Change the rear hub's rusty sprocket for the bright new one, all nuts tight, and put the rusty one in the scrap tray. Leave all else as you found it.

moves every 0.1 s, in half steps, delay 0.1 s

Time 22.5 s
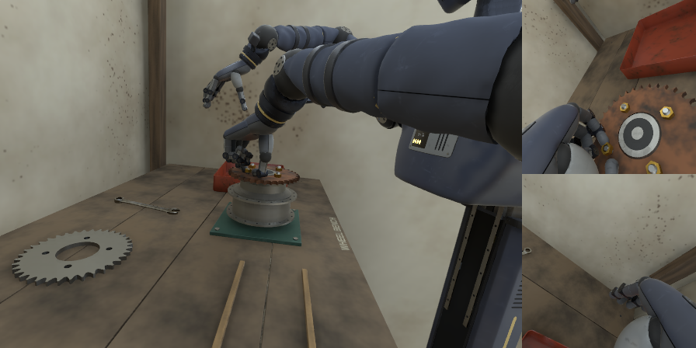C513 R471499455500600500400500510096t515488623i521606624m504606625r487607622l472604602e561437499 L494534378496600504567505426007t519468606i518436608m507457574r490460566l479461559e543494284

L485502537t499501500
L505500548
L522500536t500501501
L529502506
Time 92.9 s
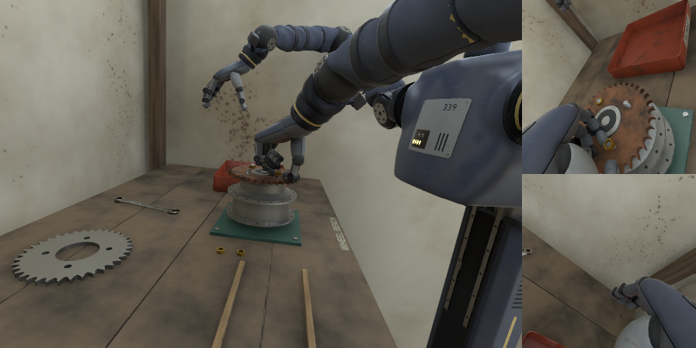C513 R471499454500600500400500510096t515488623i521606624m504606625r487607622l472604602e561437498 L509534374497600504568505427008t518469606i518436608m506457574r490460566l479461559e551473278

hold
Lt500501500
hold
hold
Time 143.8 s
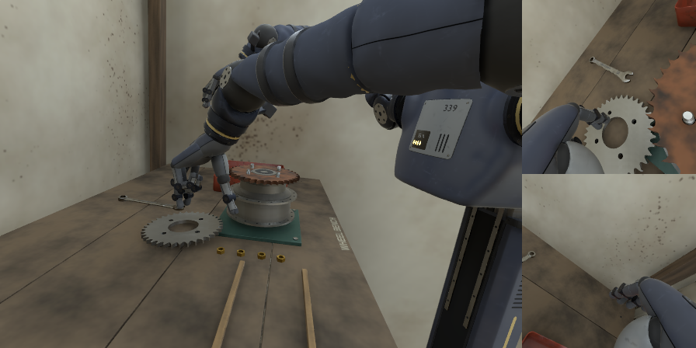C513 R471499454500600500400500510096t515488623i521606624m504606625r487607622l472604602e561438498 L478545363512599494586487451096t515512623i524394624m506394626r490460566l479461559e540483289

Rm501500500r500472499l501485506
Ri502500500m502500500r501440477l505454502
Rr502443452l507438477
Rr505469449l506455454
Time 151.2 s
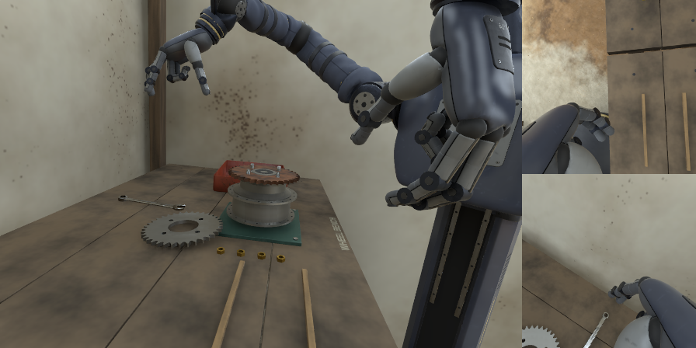C513 R454494399508595471401509505096t515488623i523606624m506606625r490540567l479539560e524446476 L530511313468576556462436566060t515491625i523416625m506415625r490460566l479461560e606462266

R502510561474536481500
R504516555474534478500
R507524545472534477500
R510530535470532473500
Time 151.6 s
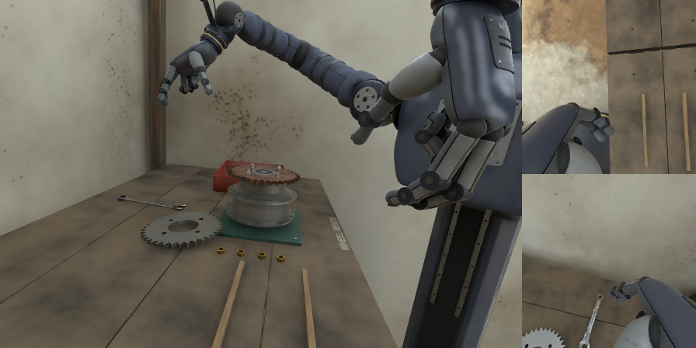C513 R455497410511585449408528527096t515488623i523606624m506606625r490540567l479539560e528457487 L530511313468576556462436566060t515491625i523416625m506415625r490460566l479461560e606462266

R515534520470528470500e500568531
R516536506471526469500e492576525
R520538491473522467500e487574515
R522536477474518468500e482572506
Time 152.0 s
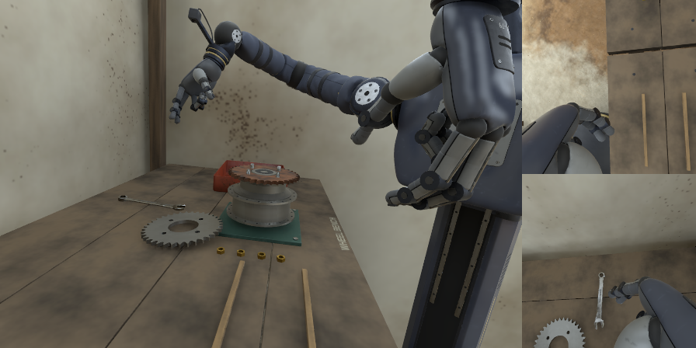C513 R458504411517567428424556534096t515488623i523606624m506606625r490540567l479539560e527473493 L530511313468576556462436566060t515491625i523416625m506415625r490460566l479461560e606462266

R525532461475514467500e474568494
R530528447480510465500e466568488
R532522439484508466500e462564477
R536514428487504469500e457556467
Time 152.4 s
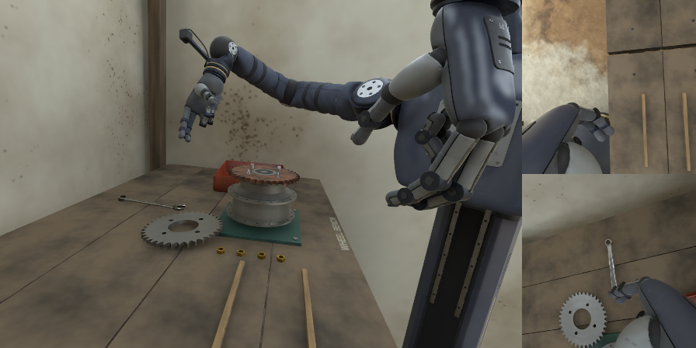C513 R465509400525549417445578530096t515488623i523606624m506606625r490540567l479539560e520487490 L530511313468576556462436566060t515491625i523416625m506415625r490460566l479461560e606462266

R539510424490500468500e453544459 Le500500500
R543500419494496472500e453532456
R547490414498494475500e448522444
R550486417503492477500e449510440
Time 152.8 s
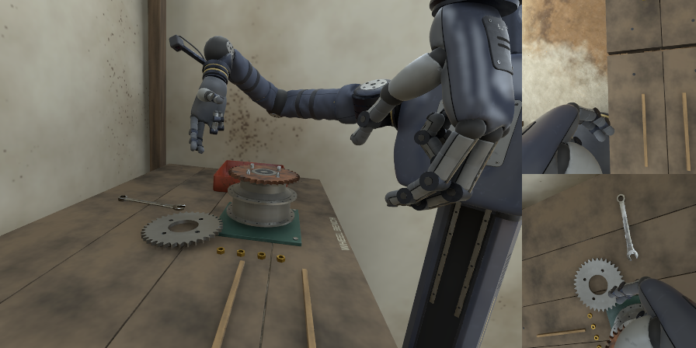C513 R475509382536539415462589525096t515488623i523606624m506606625r490540567l479539560e510495480 L530511313468577556462436566060t515491625i523416625m506415625r490460566l479461560e606462266

R551484425508492481500e455500442
R553480432511492486500e457490439
R554478438513494490500e462478443
R551478444515494494500e465470442
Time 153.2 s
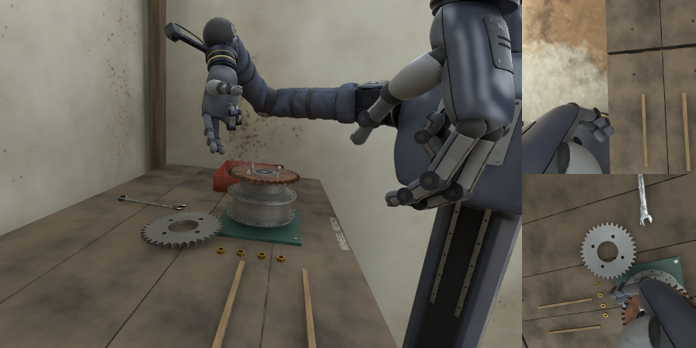C513 R486506367545541421471591531096t515488623i523606624m506606625r490540567l479539560e500493467 L530511313468577556462436566060t515491625i523416625m506415625r490460566l479461560e606462266

R549478453520494498500e473466442
R546478460520496501500e478458448
R542480467520498504500e482456449
R537480474519500505500e487456453
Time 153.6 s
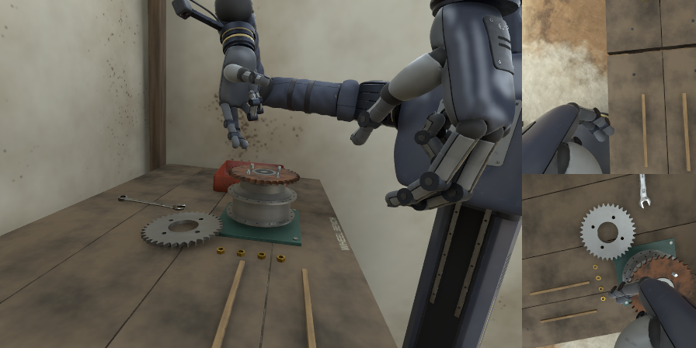C513 R498501358546554430470584545096t515488623i523606624m506606625r490540567l479539560e495484454 L530511313468577556462436566060t515491625i523416625m506415625r490460566l479461560e606462266

R533482478519500508500e492452457
R530484486519502508500e496452463
R525484489518502510500e500452469
R520486491515504510500e503456471
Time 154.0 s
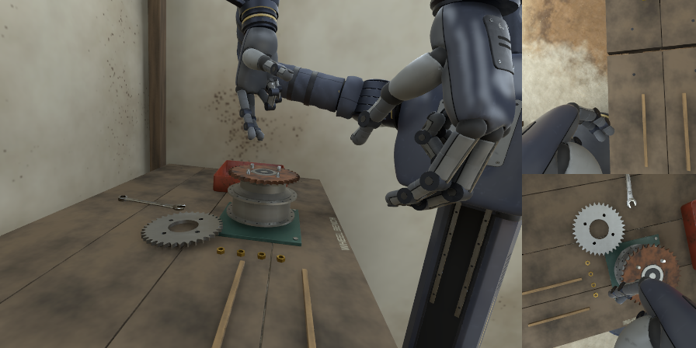C513 R503498355542565437466576556096t515488623i523606624m506606625r490540567l479539560e494473446 L530511313468576556462436566060t515491625i523416625m506415625r490460566l479461560e606461266

R518488494514504509500e505460475
R513488497512504510500e505466478
R510490498511504509500e504472483
R508492499508504506500e505478488
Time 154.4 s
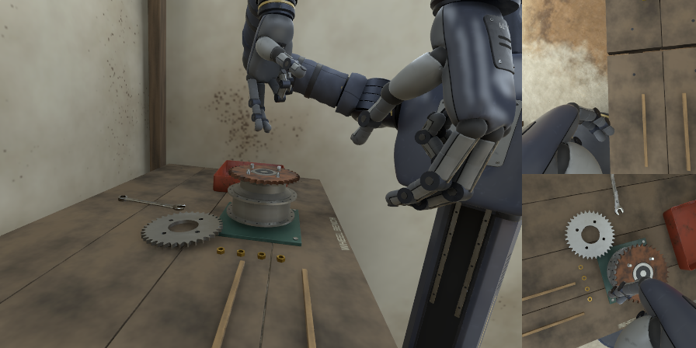C513 R506496354534575443462567564096t515488623i523606624m506606625r490540567l479539560e495466441 L530511313468576556462436566060t515491625i523416625m506415625r490460566l479461560e606462266

R506494499505502504500e505482491
R503496500503502503500
hold
R502500501502500501500
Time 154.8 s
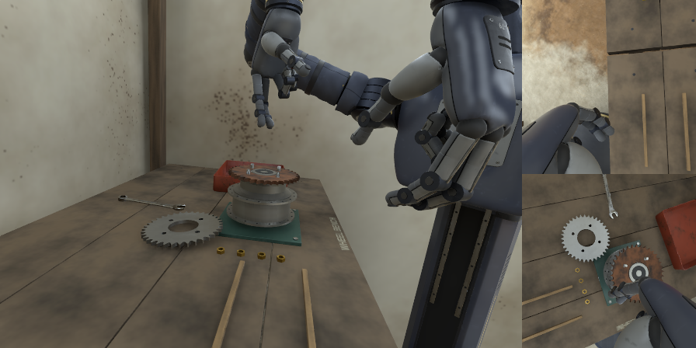C513 R506495354532576444462565566096t515488623i523606624m506606625r490540567l479539560e495463440 L530511313468576556462436566060t515491625i523416625m506415625r490460566l479461560e606462266

hold
R500500500
hold
B500500497
B500500488
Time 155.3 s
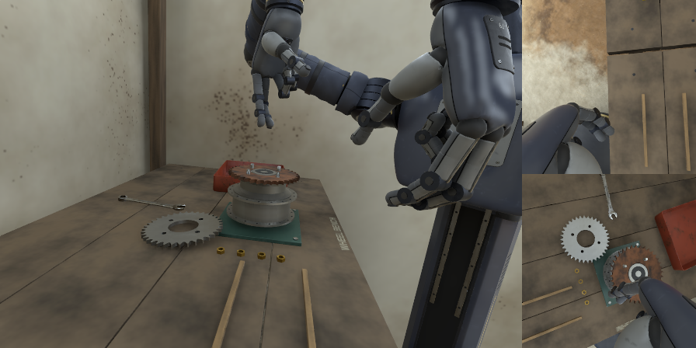C513 R506495355531577444462564567096t515488623i523606624m506606625r490540567l479539560e496463440 L530511313468576556462436566060t515491625i523416625m506415625r490460566l479461560e606462266

B500500474
R499500504 B500500459
L498500506 B500500447
B500500438
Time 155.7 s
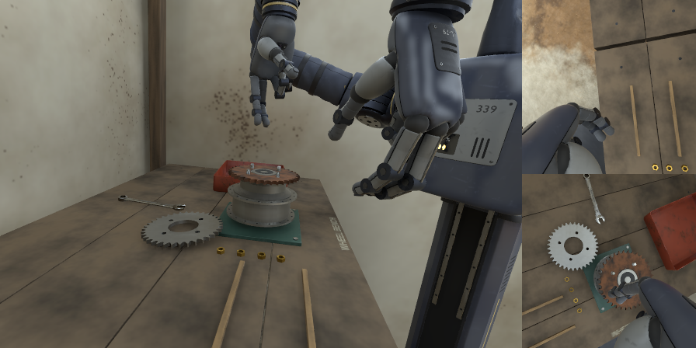C513 R502495371524577440471564571096t515488623i523606624m506606625r490540567l479539560e502463454 L520511326476576560472436571060t515491625i523416625m506415625r490460566l479461560e592462269

R500500503 B500500432
B500500429
L500498500 B500500429
B500500431
